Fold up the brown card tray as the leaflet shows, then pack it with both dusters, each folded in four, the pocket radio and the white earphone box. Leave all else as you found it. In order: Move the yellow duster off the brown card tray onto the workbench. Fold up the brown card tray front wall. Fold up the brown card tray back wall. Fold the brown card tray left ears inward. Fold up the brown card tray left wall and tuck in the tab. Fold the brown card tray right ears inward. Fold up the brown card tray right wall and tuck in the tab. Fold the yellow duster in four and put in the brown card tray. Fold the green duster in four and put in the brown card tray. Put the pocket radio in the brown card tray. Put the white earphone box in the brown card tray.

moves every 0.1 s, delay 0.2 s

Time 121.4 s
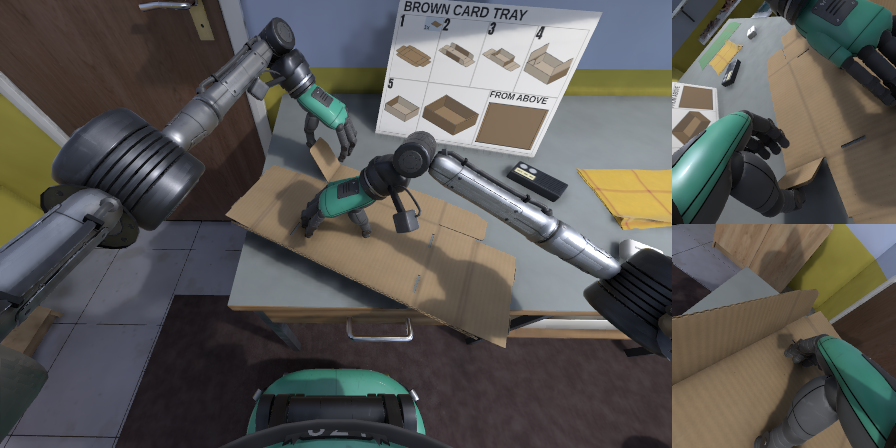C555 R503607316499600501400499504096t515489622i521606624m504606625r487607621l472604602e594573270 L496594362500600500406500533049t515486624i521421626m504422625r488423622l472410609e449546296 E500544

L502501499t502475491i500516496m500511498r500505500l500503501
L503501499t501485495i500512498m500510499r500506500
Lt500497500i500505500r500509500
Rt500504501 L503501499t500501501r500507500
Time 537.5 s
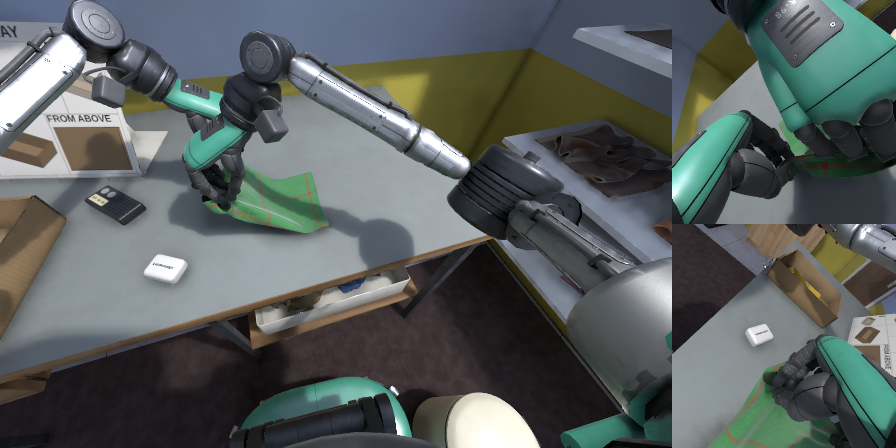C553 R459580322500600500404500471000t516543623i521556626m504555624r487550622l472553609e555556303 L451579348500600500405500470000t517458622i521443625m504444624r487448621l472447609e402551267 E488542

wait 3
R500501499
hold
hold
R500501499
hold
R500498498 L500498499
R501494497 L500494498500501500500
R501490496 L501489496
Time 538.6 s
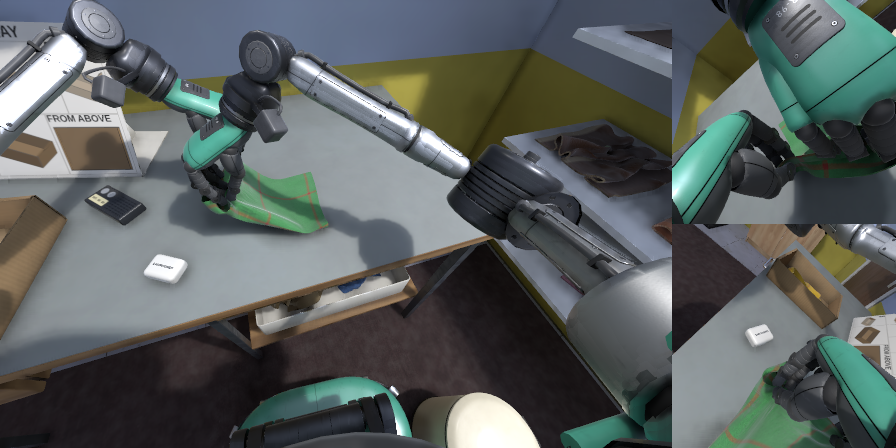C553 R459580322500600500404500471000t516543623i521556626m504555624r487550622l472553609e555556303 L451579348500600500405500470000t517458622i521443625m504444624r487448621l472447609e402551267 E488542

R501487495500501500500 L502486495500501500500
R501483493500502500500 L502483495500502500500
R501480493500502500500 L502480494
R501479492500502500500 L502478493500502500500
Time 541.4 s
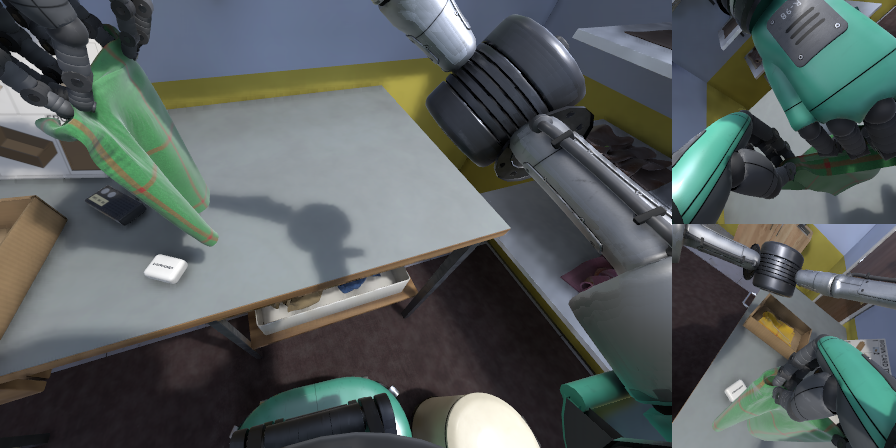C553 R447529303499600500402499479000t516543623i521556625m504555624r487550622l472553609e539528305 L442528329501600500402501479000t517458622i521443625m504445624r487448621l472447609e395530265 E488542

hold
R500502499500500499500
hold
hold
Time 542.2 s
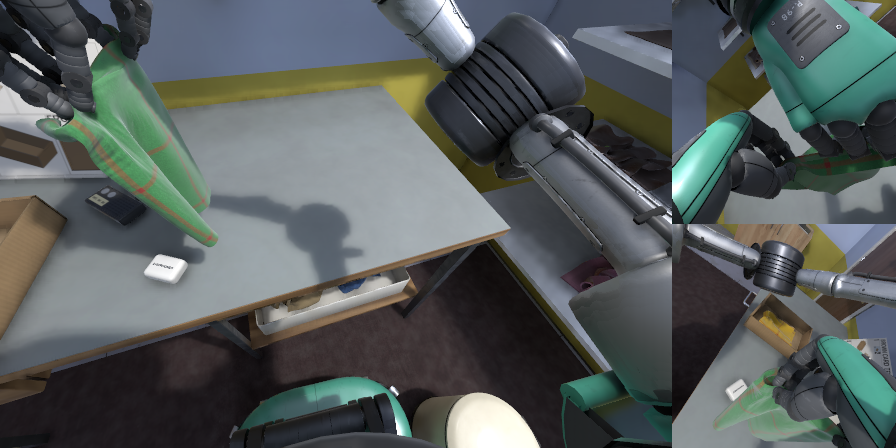C553 R447529302500600500402500479000t516543623i521556625m504555624r487550622l472553609e538528305 L442528329500600500402500479000t517458622i521443625m504445624r487448621l472447609e395530265 E488542

hold
hold
hold
hold
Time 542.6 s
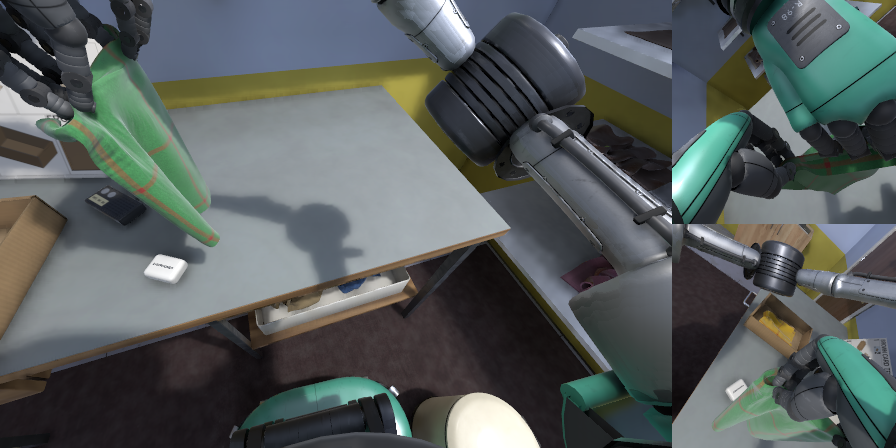C553 R447529302500600500402500479000t516543623i521556625m504555624r487550622l472553609e538528305 L442528329501600500402500479000t517458622i521443625m504445624r487448621l472447609e395530265 E488542

hold
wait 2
B500504500
B499510500
L498501500500500500500 B498517500
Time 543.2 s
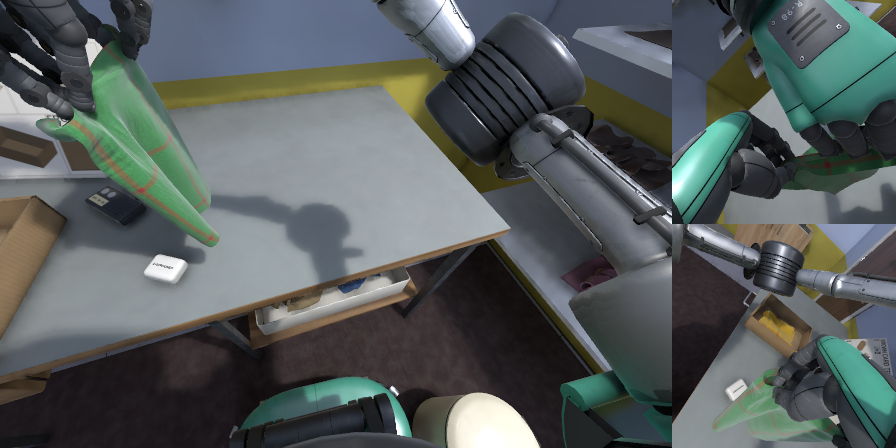C553 R447529302500600500402500479000t516543623i521556625m504555624r487550622l472553609e538528305 L442528329500600500402500479000t517458622i521443625m504445624r487448621l472447609e395530265 E488542

B497523500
B497530500
L499502500 B496536500
B495541499
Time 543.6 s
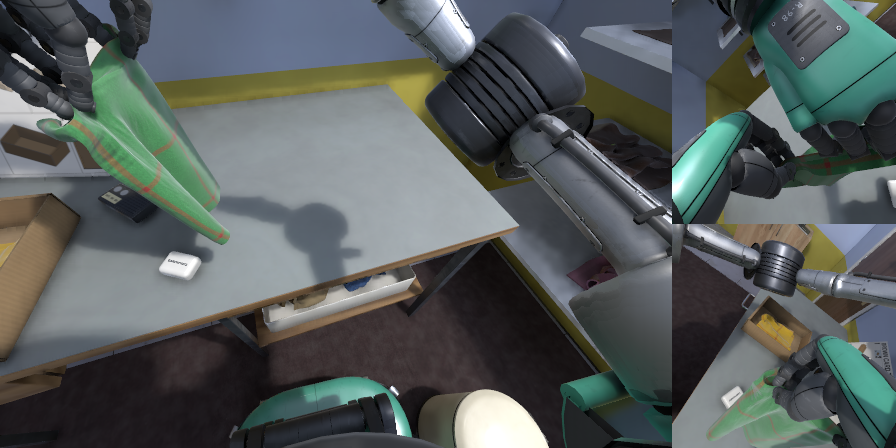C553 R447529302500600500402500479000t516543623i521556625m504555624r487550622l472553609e538528305 L441527329500600500402500479000t517458622i521443625m504445624r487448621l472447609e395530265 E488542

B494545499
B494550500
B494554500
B494557499
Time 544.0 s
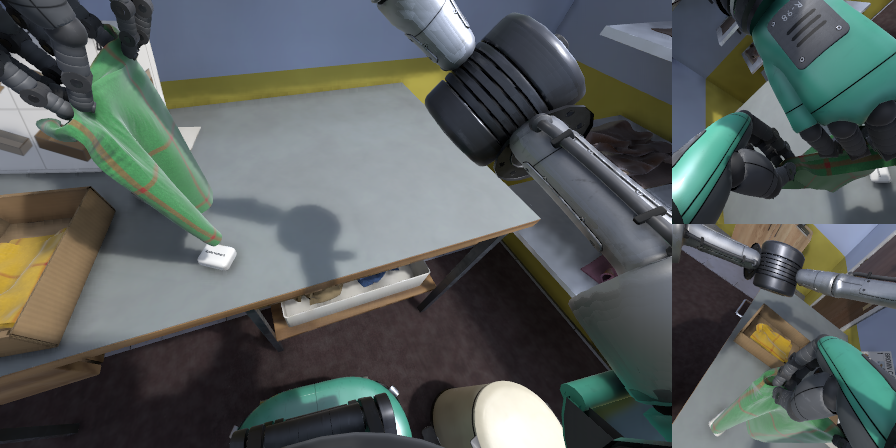C553 R447529302500600500402500479000t516543623i521556625m504555624r487550622l472553609e538528305 L442528329500600500402500479000t517458622i521443625m504445624r487448621l472447609e395530265 E488542

R499502500 L498502501 B493559499
B493561500
B493562500
B493563500
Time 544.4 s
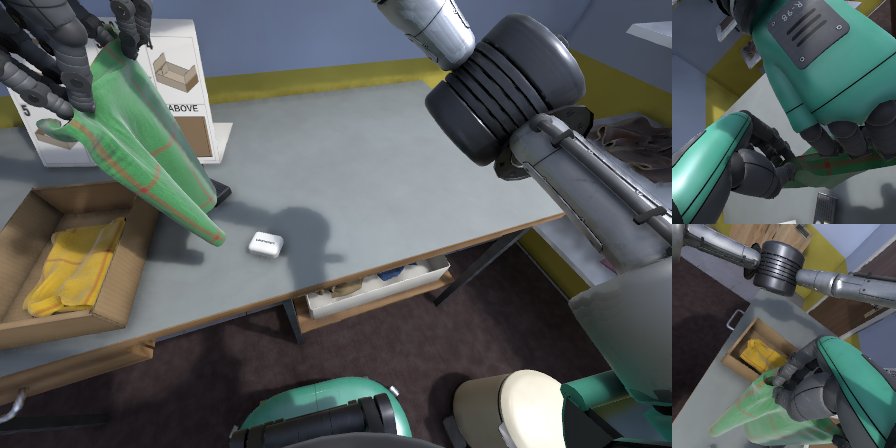C553 R447529302500600500402500479000t516543623i521556625m504555624r487550622l472553609e538528305 L442528329500600500402500479000t517458622i521443625m504445624r487448621l472447609e395530265 E488542

B493562499
B493561499
B493559500
B493556500
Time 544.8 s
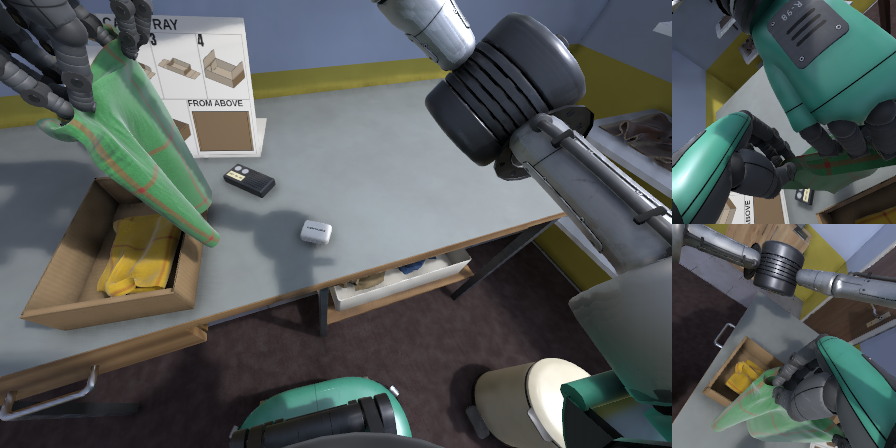C553 R447529302500600500402500479000t516543623i521556625m504555624r487550622l472553609e539528305 L442528329500600500402500479000t517458622i521443625m504445624r487448621l472447609e396530265 E488542

B494553500
B495549499
B495545499
B495539500
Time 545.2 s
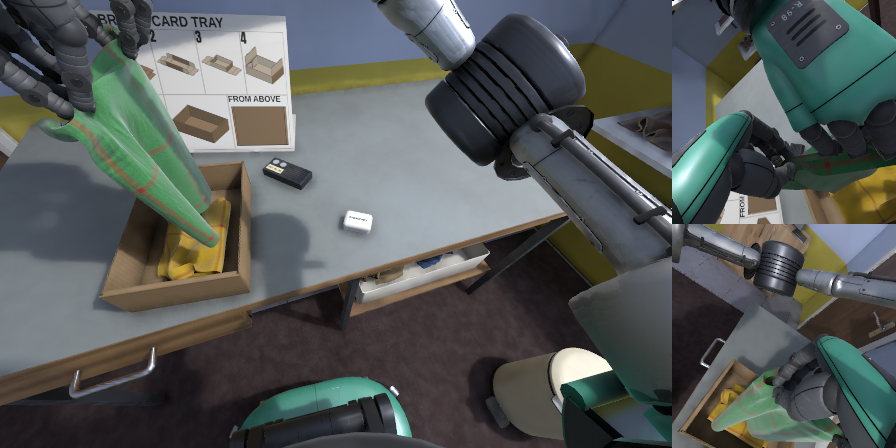C553 R447529303500600500402500479000t516543623i521556625m504555624r487550622l472553609e539528306 L442528329500600500402500479000t517458622i521443625m504445624r487448621l472447609e396530265 E488542

B496534500
B497528500
B498522500
B498515500
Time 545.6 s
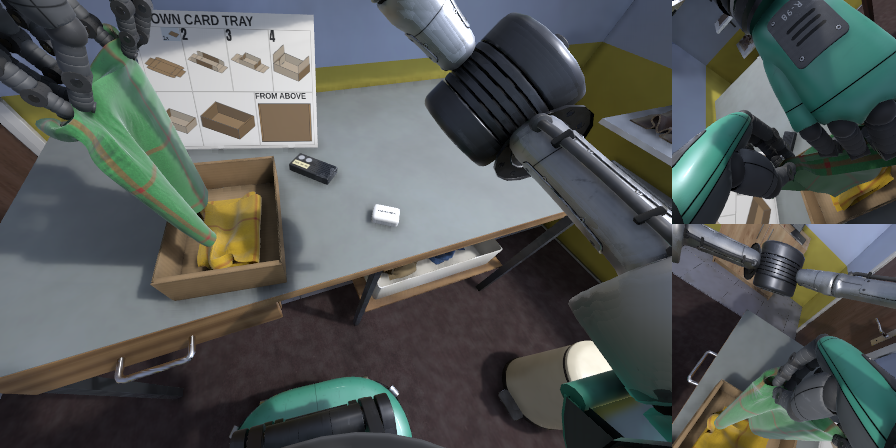C553 R447529302500600500402500479000t516543623i521556625m504555624r487550622l472553609e539528306 L442528329501600500402500479000t517458622i521443625m504445624r487448621l472447609e396530265 E488542

B499509500
hold
hold
hold
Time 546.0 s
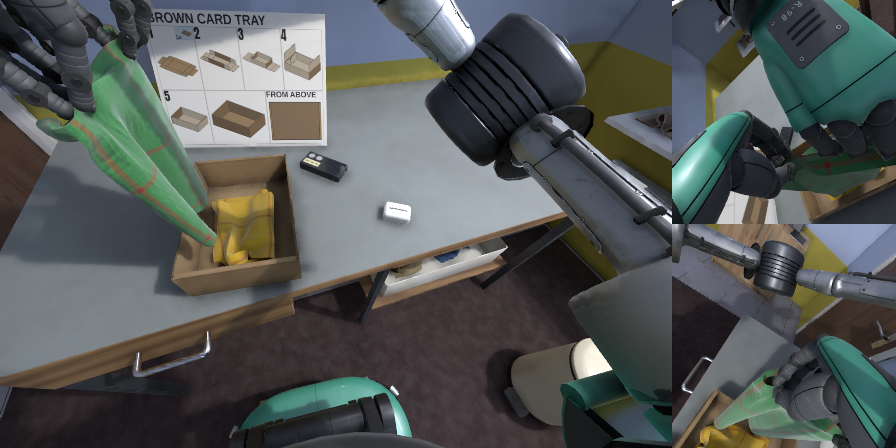C553 R447529302500600500402500479000t516543623i521556625m504555624r487550622l472553609e539528306 L442528329500600500402500479000t517458622i521443625m504445624r487448621l472447609e396530265 E488542

hold
hold
R500501499 L500501499
hold
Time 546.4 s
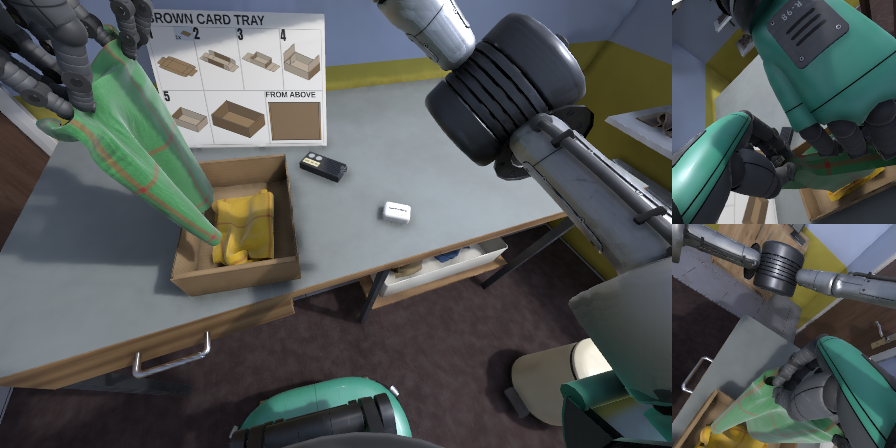C553 R447529302500600500402500479000t516543623i521556625m504555624r487550622l472553609e539528305 L442528329500600500402500479000t517458622i521443625m504445624r487448621l472447609e396530265 E488542

E514499
E540496
E566493
E578492
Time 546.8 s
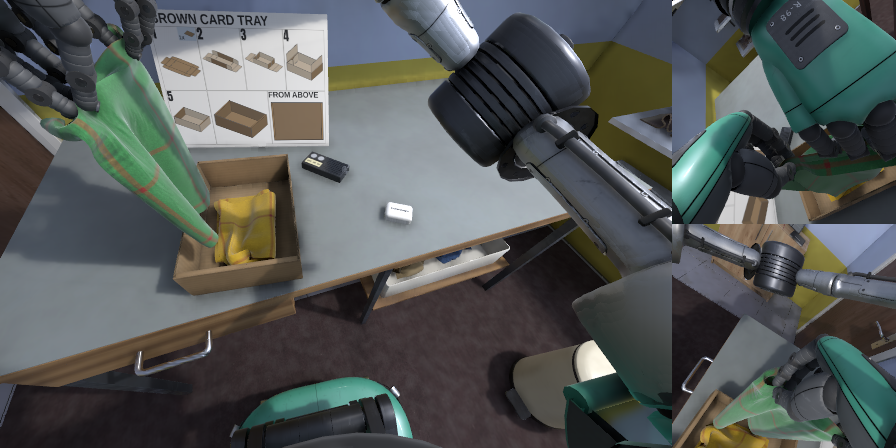C553 R450529305500600500401500483000t516543623i521556625m504555624r487550622l472553609e542528303 L446528331500600500401500483000t517458622i521443625m504445624r487448621l472447609e397530269 E491542

R500501500 E565494
hold
hold
hold
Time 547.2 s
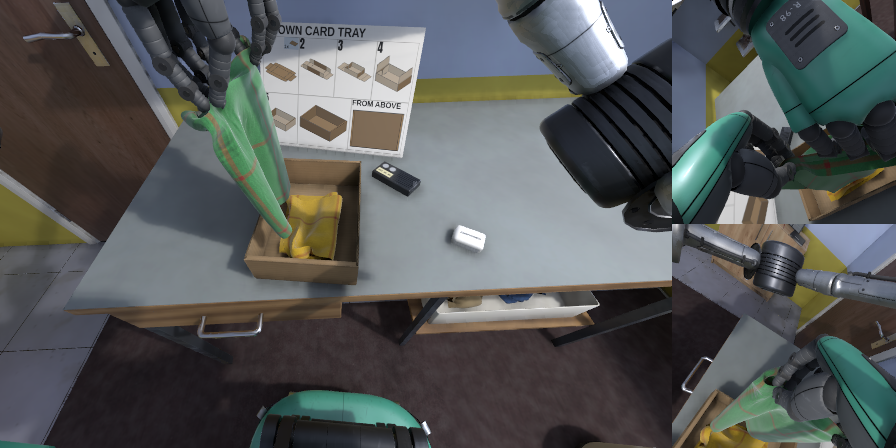C552 R473530315500600500401500511000t516543623i521556625m504555624r487550622l472553609e561528289 L477528342500600500401500510000t517458622i521443625m504445624r487448621l472447609e413530295 E507540

hold
hold
hold
hold
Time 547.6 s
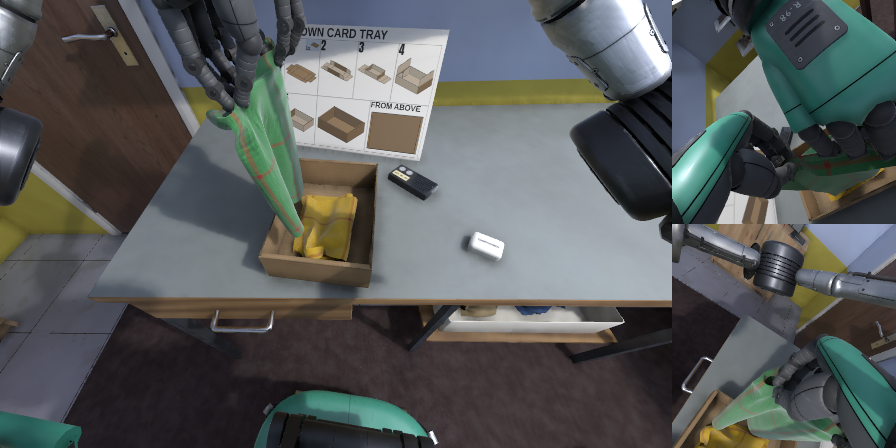C552 R475530316500600500401500513000t516543623i521556625m504555624r487550622l472553609e562528288 L479528342500600500401500513000t517458622i521443625m504445624r487448621l472447609e414530297 E508540

hold
hold
hold
hold
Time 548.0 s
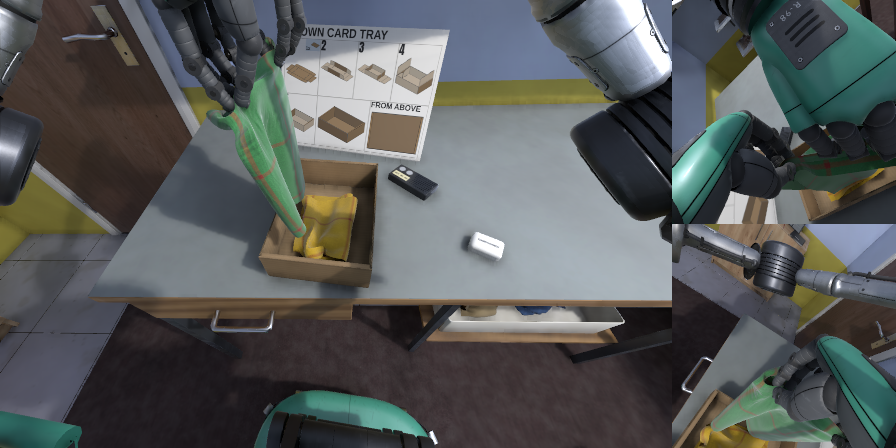C552 R475530316500600500401500513000t516543623i521556625m504555624r487550622l472553609e562528288 L479528342500600500401500513000t517458622i521443625m504445624r487448621l472447609e414530297 E508540

hold
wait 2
R499503500 L500502501
R499505500 L500505501
R498509502 L500509502500501500500
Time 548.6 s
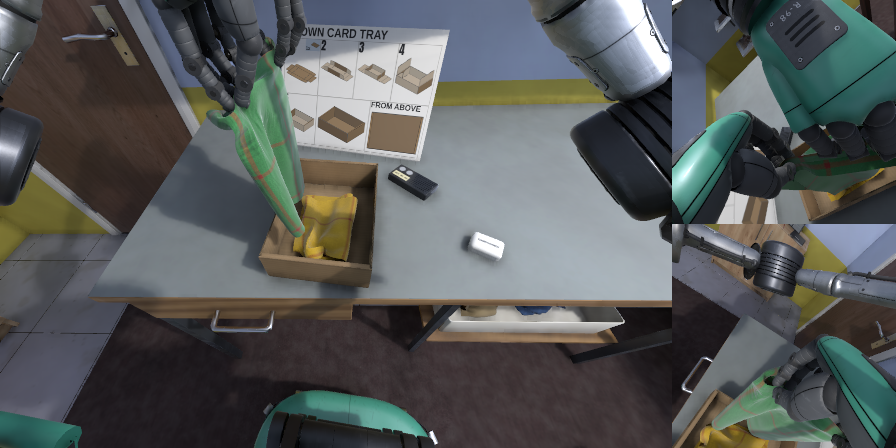C552 R475530316500600500401500513000t516543623i521556625m504555624r487550622l472553609e562528288 L479528342500600500401500513000t517458622i521443625m504445624r487448621l472447609e414530297 E508540

R497512503500501500500 L500512503
R495516504 L501515504
R495517504500501500500 L501517504500501500500
R494517504 L500517504
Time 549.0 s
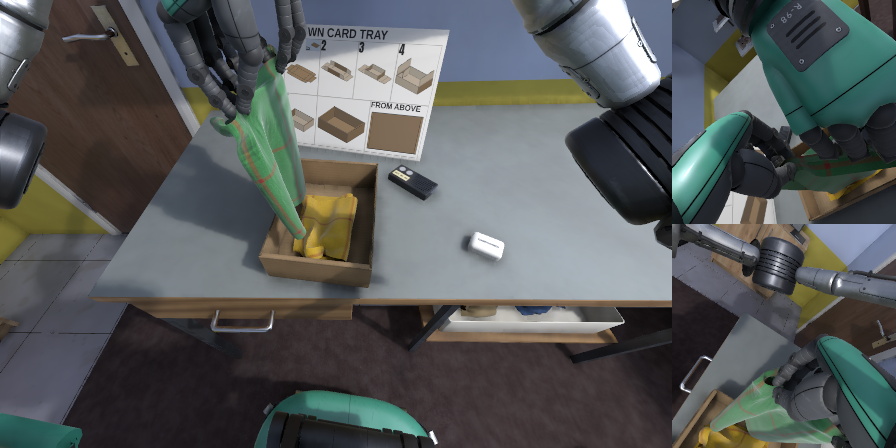C552 R474533317500600500401500513000t516543623i521556625m504555624r487550622l472553609e562531288 L479532343500600500401500513000t517458622i521443625m504445624r487448621l472447609e414533297 E508540

R493517503 L499517503
R493517502 L497516502
R492516501 L496515502
R492515500 L496515501
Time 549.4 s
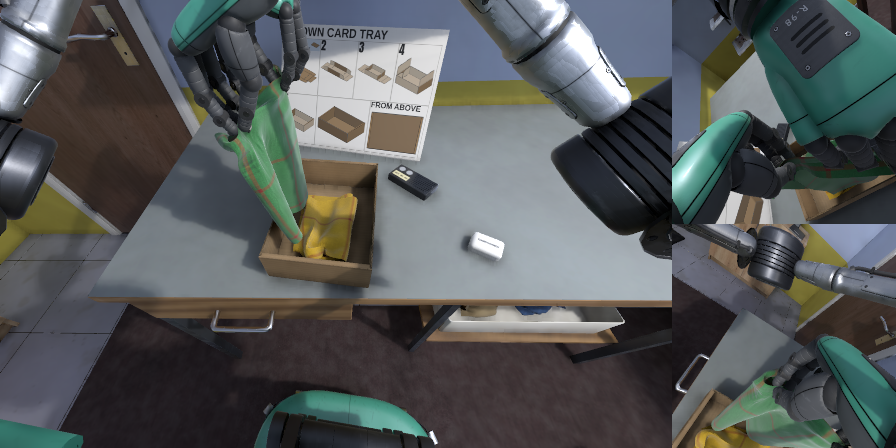C552 R472540319501600500401501514000t516543623i521556625m504555624r487550622l472553609e561534288 L479539344500600500401500514000t517458622i521443625m504445624r487448621l472447609e412536296 E508540

R492514499 L496514501
R493513499 L497513501
R495512499 L498512500
R498511498 L500511500
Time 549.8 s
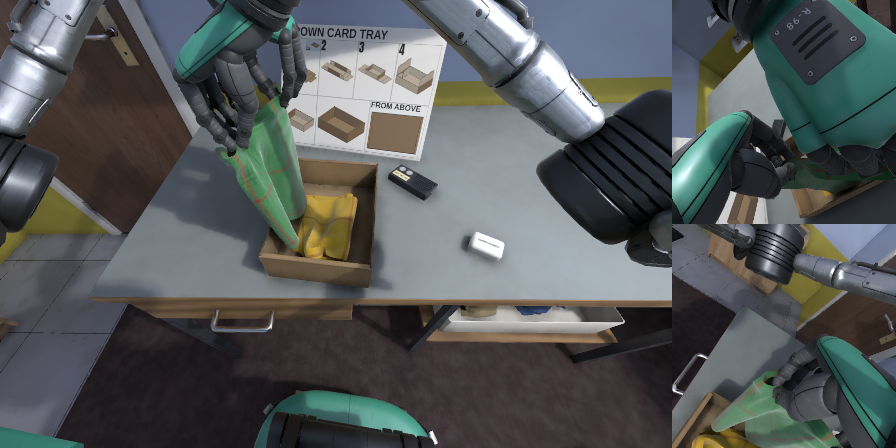C552 R469546319501600500401501514000t516543623i521556626m504555624r487550622l472553609e560537288 L477545345500600500401500514000t517458622i521443625m504445624r487448621l472447609e410539295 E508540

R501510498 L502509500
R505508498 L505507500
R508507497m501496499 L508506499
R512506497 L511505499
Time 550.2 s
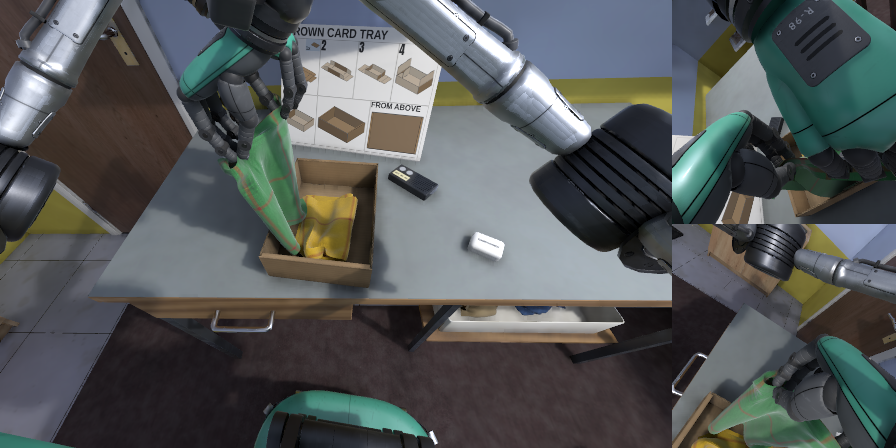C552 R469550319501600500401501514000t516543623i521556626m504555624r487550622l472553609e561539288 L477549345500600500401500514000t517458622i521443625m504445624r487448621l472447609e410541294 E508540

R514504497l500499500 L512504499
R515504497 L512503499
R515504497m500496498 L512503498
R515505497 L513504498e505498503
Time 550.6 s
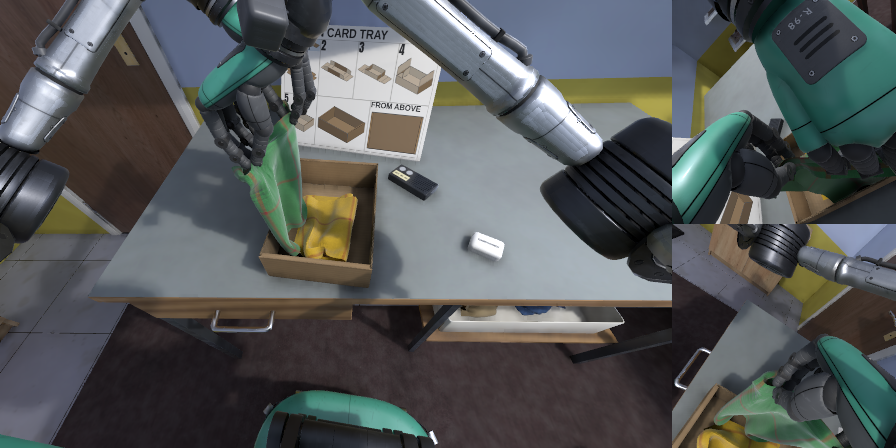C552 R474552319500600501401500514000t516543623i521556625m504555625r487550622l472553609e566542287 L481551344500600500401500514000t517458622i521443625m504445624r487448621l472447609e411542295 E508540

R515505497 L513505498e505498503
R515507497 L513506498e505500503
R515508497e516503496 L513508498e506502502
R515509497500501500500 L514509498e506503502
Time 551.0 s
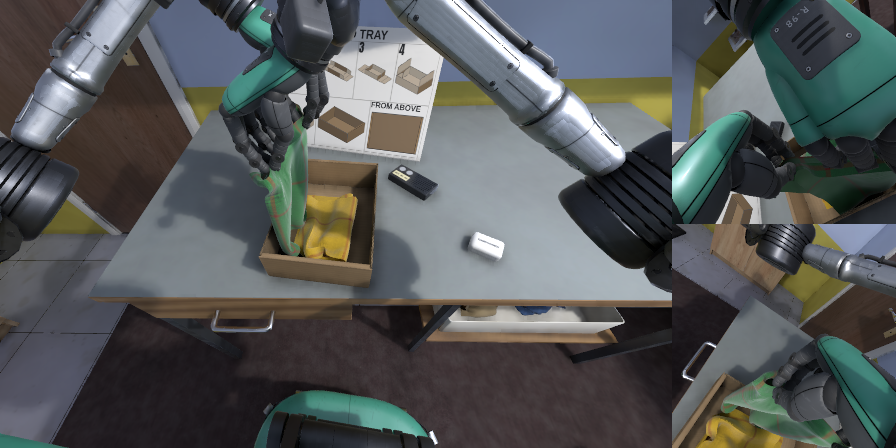C552 R480554318500600500401500514000t516543623i521556625m504555625r487550622l472552609e572544285 L486552344500600500401500514000t517458622i521443625m504445624r487448621l472447609e413542296 E508540

R515509497 L514509498e506502502
R515510497 L513510498
R515510498 L513510498
R515510498 L513510498
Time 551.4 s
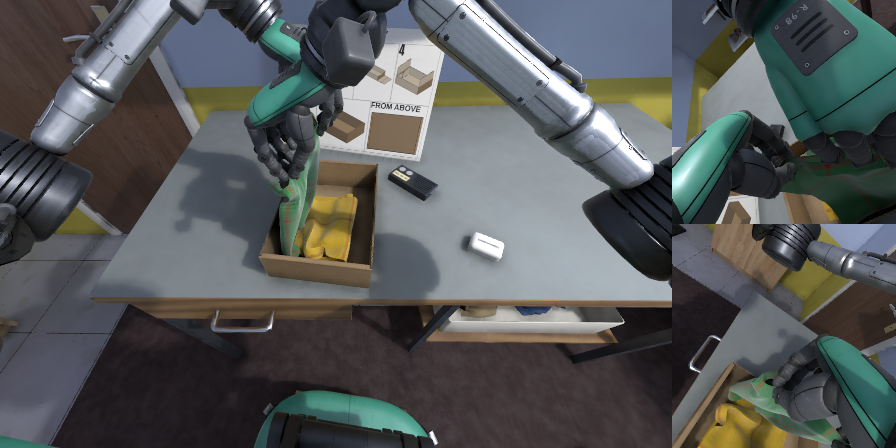C551 R486557317500600501401500515000t516543623i521556625m504555625r487550622l472552609e578547283 L492556343500600500401500514000t517458622i521443625m504445624r487448621l472447609e416544297 E508540

R515510498 L513510498
R515510498 L513510498
R514511498 L513511498
R513513498 L512512498
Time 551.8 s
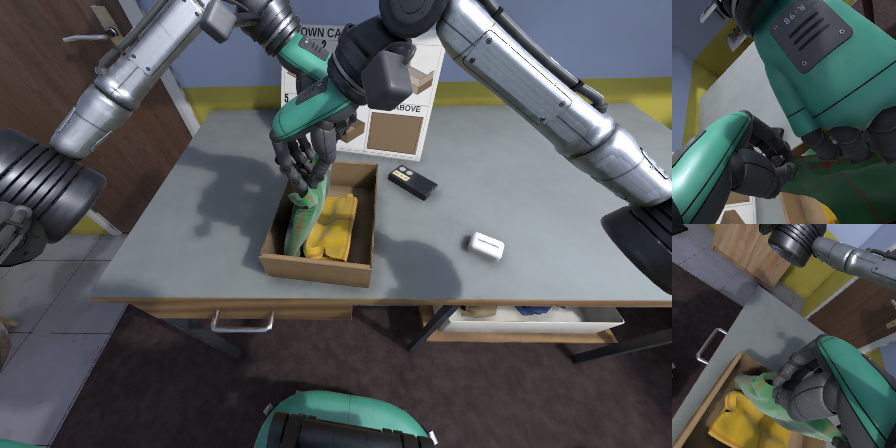C551 R492561316500600501401500515000t516543623i521556625m504555625r487550622l472552609e584550280 L497559342500600500401500514000t517458622i521443625m504445624r487448621l472447609e418545298 E508540

R513513498 L512513499
R513514498 L512513498
R512513498 L512513498
R512514498 L511513498
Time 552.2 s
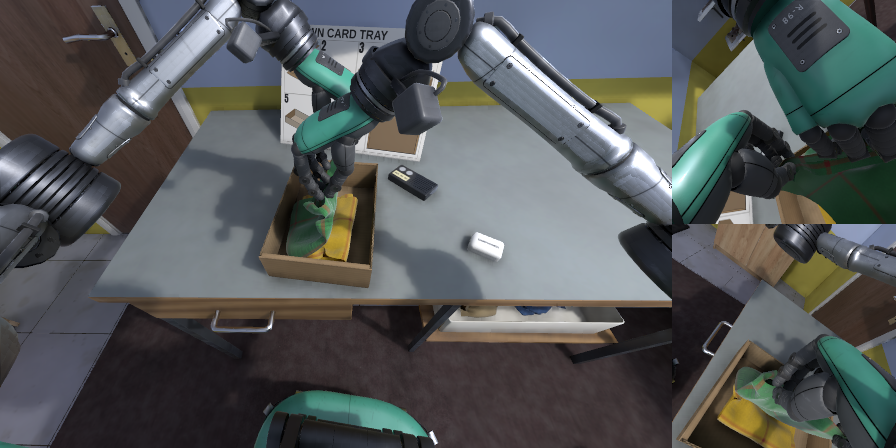C551 R498566315500600501401500515000t516543623i521556625m504555625r487550622l472552609e589553276 L502564341500600500401500514000t517458622i521443625m504445624r487448621l472447609e421548298 E508540

R512513498 L511513498
R511512498 L510513498
R509511499 L509511498
R506508499 L506508499
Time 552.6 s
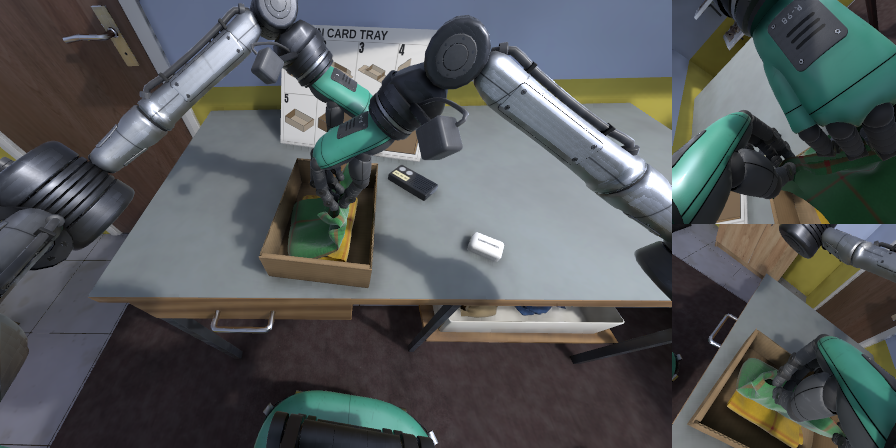C551 R503571314500600500401500515000t516543623i521556625m504555625r487550622l472552609e593556273 L507569341500600500401500514000t517458622i521443625m504445624r487448621l472447609e423550298 E508540

R504506499 L504505500
hold
hold
hold
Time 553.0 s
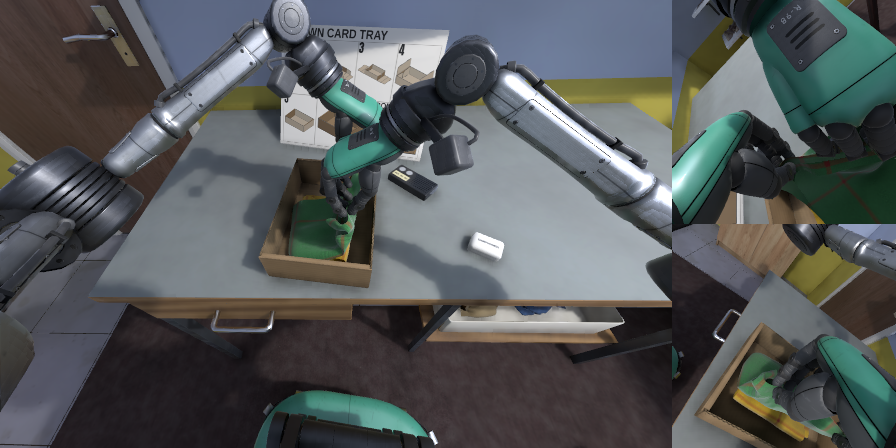C551 R505574314500600500401500515000t516543623i521556625m504555625r487550622l472552609e594557271 L509572340500600500401500514000t517458622i521443625m504445624r487448621l472447609e424551298 E508540

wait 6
R501501500 L501501499
L502501499
R502501500 L505501499
R503501500 L507501499
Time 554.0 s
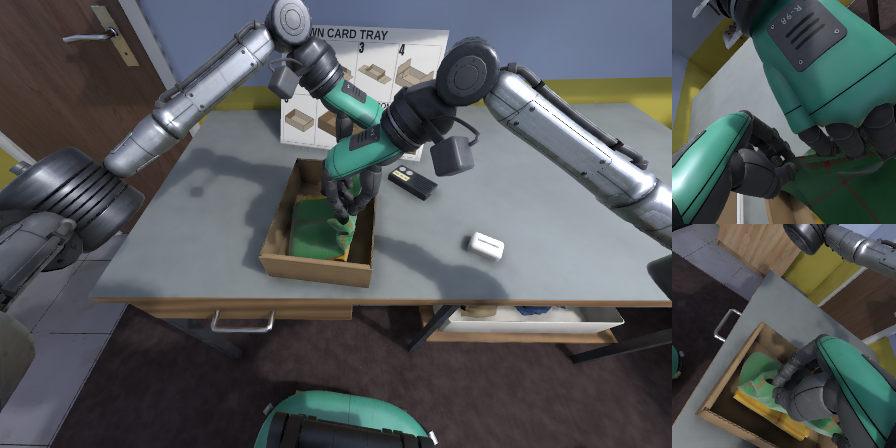C551 R505574314500600500401500515000t516543623i521556625m504555625r487550622l472552609e594557271 L510572340500600500401500514000t517458622i521443625m504445624r487448621l472447609e424551298 E508540

R505501500 L509501499
R505501500 L510500499
R505501500 L511500499
R505501500 L510501499
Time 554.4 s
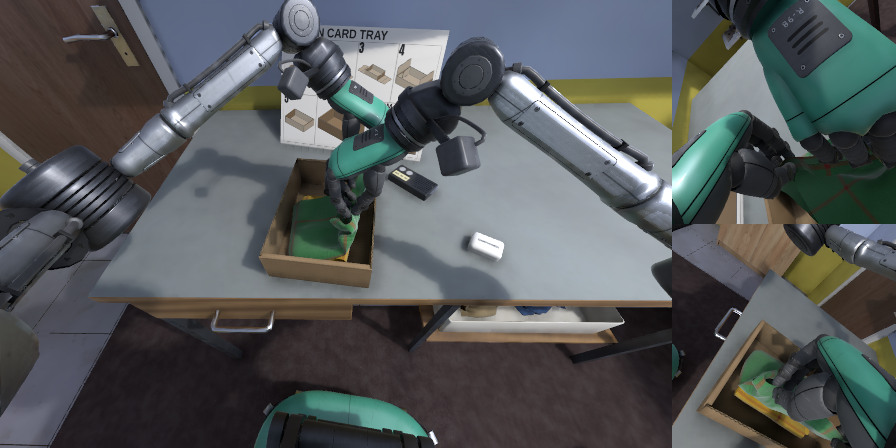C551 R507574314500600500401500515000t516543623i521556625m504555625r487550622l472552609e595557270 L513572340500600500401500514000t517458622i521443625m504445624r487448621l472447609e427551299 E508540

R504502500 L508502500
R503503500 L506503500
R500505500 L501505500
R498507499 L496507500
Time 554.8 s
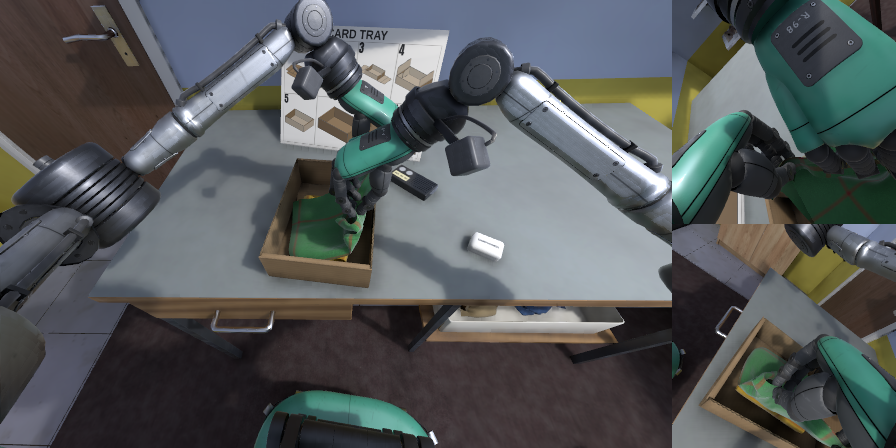C551 R509574314500600500401500515000t516543623i521556625m504555625r487550622l472552609e596557269 L517572340500600500401500514000t517458622i521443625m504445624r487448621l472447609e429551300 E508540

R497508499 L492508501
R497508500 L492507501
R497507501 L492507501
R497507500 L493507501e493499498
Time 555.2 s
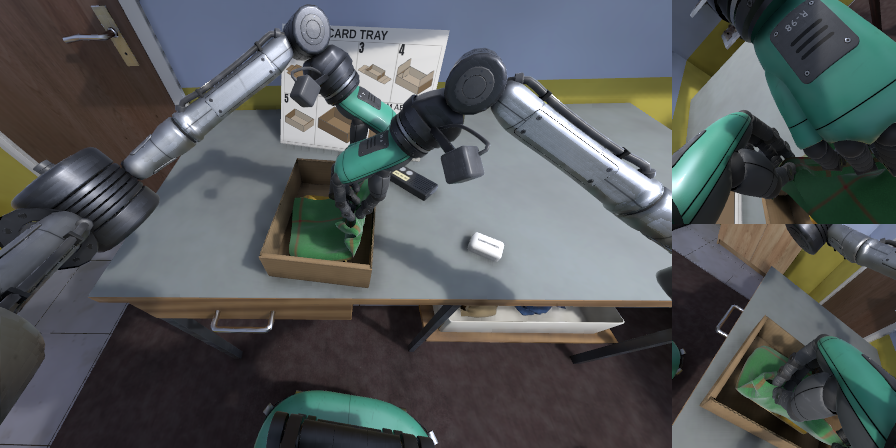C551 R508577314501600500401501515000t516543623i521556625m504555625r487550622l472552609e596558269 L514575340500600500401500514000t517458622i521443625m504445624r487448621l472447609e427552299 E508540

R498505500 L495506500
L498503500
R500502500
L500501500
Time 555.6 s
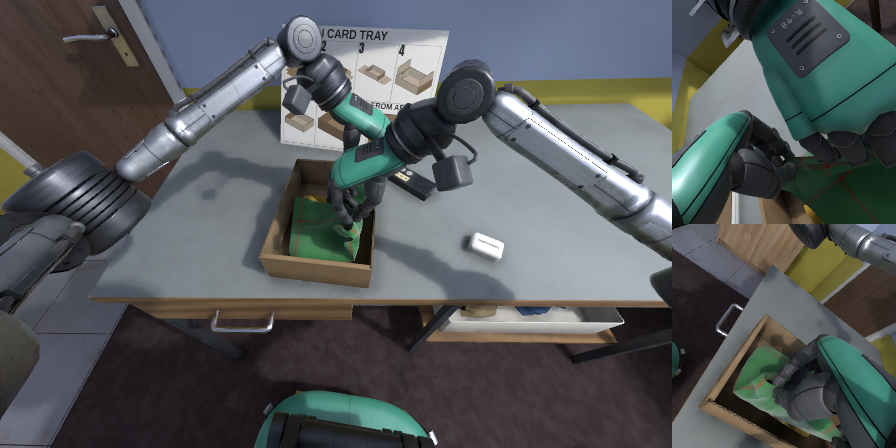C551 R507579314501600500401500515000t516543623i521556625m504555625r487550622l472552609e596559269 L512577340500600500401500514000t517458622i521443625m504445624r487448621l472447609e425552298 E508540

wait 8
R499501499 L499502500
R499502499 L498502500
R497504499 L495504500
R496505500 L493505500
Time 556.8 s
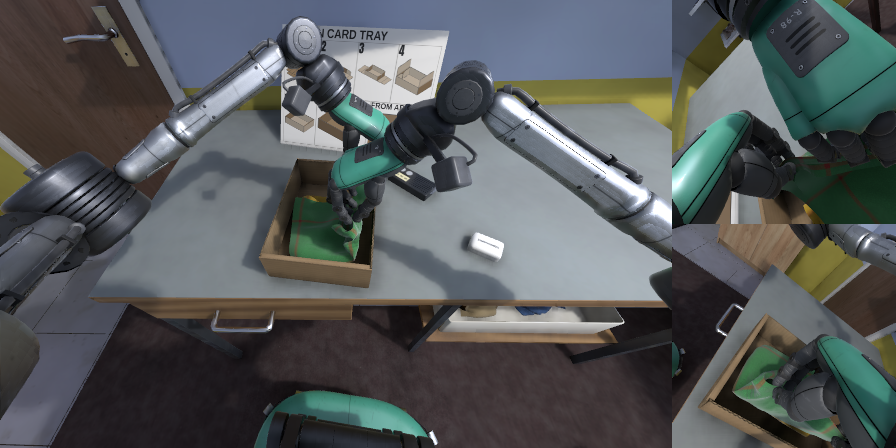C551 R507579314500600500401500515000t516543623i521556625m504555625r487550622l472552609e596559269 L512577340500600500401500514000t517458622i521443625m504445624r487448621l472447609e425552298 E508540

R495506500 L491506500
R495506500 L491506500500501500500
R493506499500501501500 L489507500500501502500
R492506499500502502500 L488507500500501503500
